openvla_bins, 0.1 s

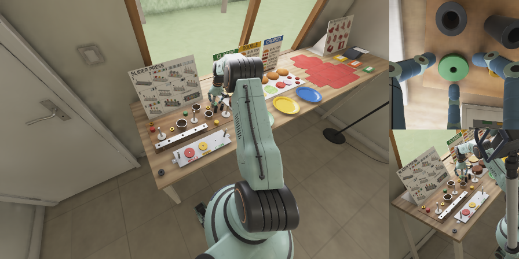R 141 -192 925, 0 58 81, -99 13 -10, 57, tips 0 -37 146, 31 18 146, -31 18 146. Base. Head -30 55. Camera 670, 0 -58 -82

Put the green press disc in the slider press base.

128 128 128 128 128 128 104 128 127 128 130 130 129 126 130 129 128 128 128 128 128
